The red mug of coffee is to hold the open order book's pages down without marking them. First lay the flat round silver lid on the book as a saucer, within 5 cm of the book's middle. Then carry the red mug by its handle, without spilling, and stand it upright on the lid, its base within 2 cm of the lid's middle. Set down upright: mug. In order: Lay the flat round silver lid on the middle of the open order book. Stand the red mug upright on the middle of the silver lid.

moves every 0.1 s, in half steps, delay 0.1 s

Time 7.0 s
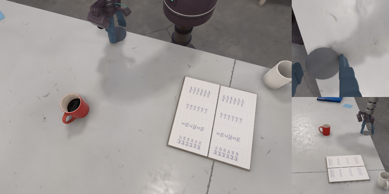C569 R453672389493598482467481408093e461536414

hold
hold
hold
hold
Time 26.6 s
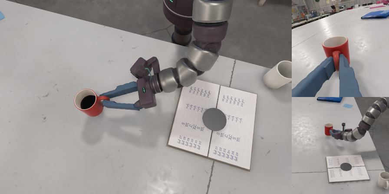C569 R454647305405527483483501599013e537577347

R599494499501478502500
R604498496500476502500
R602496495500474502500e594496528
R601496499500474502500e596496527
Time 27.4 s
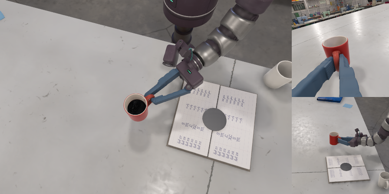C569 R498645303422526443441500581013e580573367

R607500500500474502500e575512540
R607498499498472501500e569512539
R607498500500472502500e565508540
R605498500500474502500e559508538
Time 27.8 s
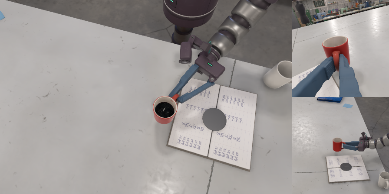C569 R517645302435526429426500568013e592574375

R605498500498474501500e554510540
R605500500498472501500e550510542
R602500501498472501500e544510539
R595504500498474500500e534512531
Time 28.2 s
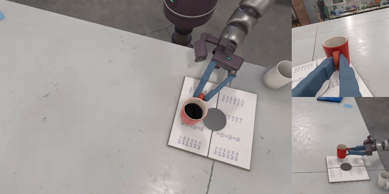C569 R540646302451526417414500551013e604576386

R586508502500476500500e527510523
R569510502500480502500e519514515
R555512503498484501500
R539508501498488500500
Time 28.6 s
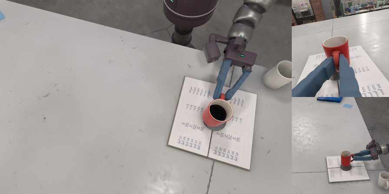C569 R559649302467526409406499534013e610579393

R526502502498492500500
R514496501
hold
hold
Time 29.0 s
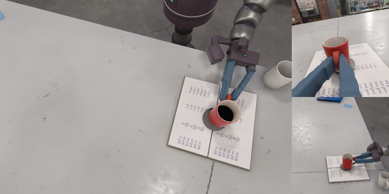C569 R562650302470526408405499531013e611580394

hold
hold
hold
R498494501
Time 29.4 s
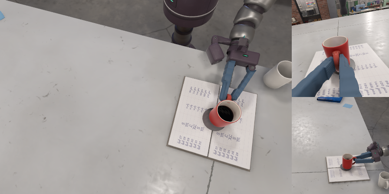C569 R562650302471526408405500530013e611580394

hold
R498494501
R498494501496500499500
hold
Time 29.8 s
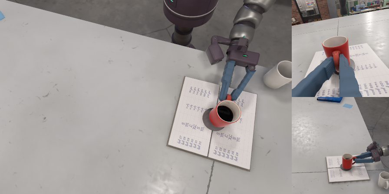C569 R562650301471526408405500530013e611580394

R500496502
R494502501
R487508501
R485510501
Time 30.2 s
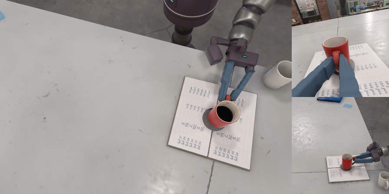C569 R561651301471525408405500530013e610582393

R489510502
R493510503
R497508503
R500502502500500500500
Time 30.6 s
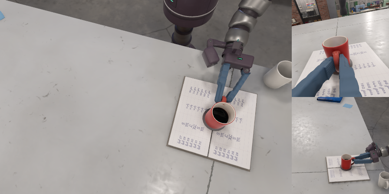C569 R559654301471525408405500530013e608584392

R501500502
hold
hold
R501502502502500499510
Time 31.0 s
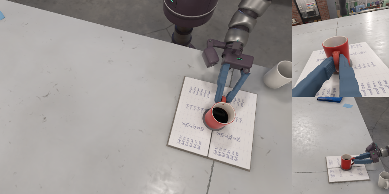C569 R559654301470525408405500531013e608584391

R500502502502500499505
R500498502
hold
R499496504500500500512
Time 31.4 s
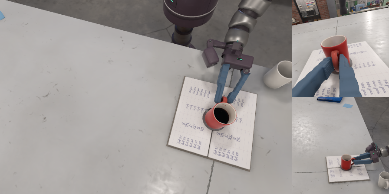C569 R559654301471526408405500531018e608584391

R495498503
R497496514500500500515
R501492529
R505484540500500500506
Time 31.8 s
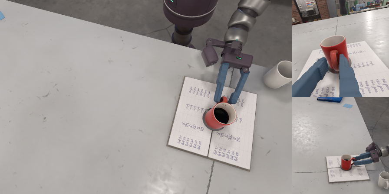C569 R559654303471526408405501530033e608584392

R506474545e533496551
R510456545500502502513e539484552
R512438546e542468557
R511434542498504501510e538462558
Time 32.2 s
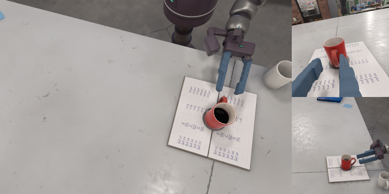C569 R560647312472527408404500529052e615584405

R509440533e528466546
R506462520e518472527
R502482509
hold
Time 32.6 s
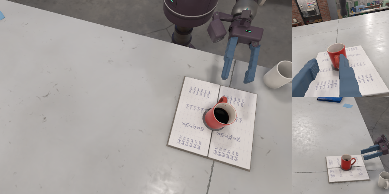C569 R563638318471527408405500530059e620578416

hold
hold
R497496503500500500500
hold
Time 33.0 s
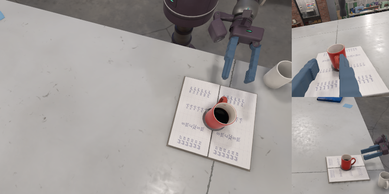C569 R562637318470526408405500531059e621577416

hold
hold
hold
hold
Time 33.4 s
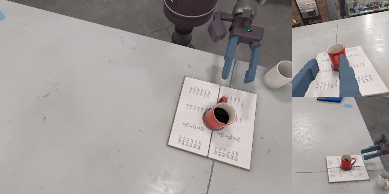C569 R562637318470526408405500531059e621577416

hold
hold
hold
hold
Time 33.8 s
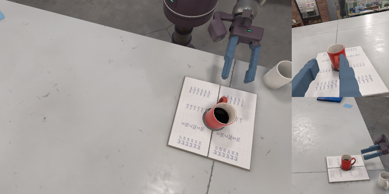C569 R562637318470526408405500531059e621577416

hold
hold
hold
hold
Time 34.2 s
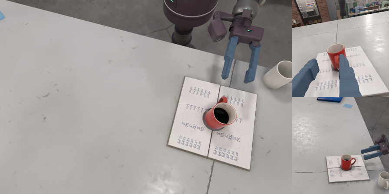C569 R562637318470526408405500531059e621577416

done
